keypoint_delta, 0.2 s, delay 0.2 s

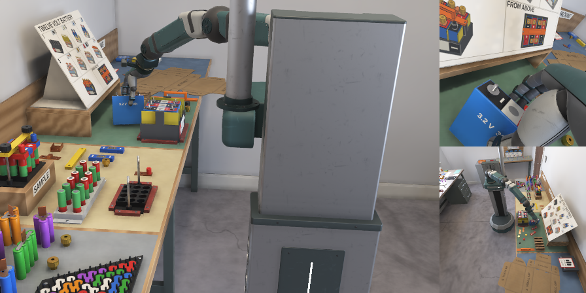R -304 522 1714, -19 98 -9, -41 0 91, 55, tips 17 13 125, 21 84 126, 4 82 125. Base. Camera 1431, 1 37 93, 100 -4 0

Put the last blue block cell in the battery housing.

R500500500497500505502500495t499503500i500496500m500497500 B500500500
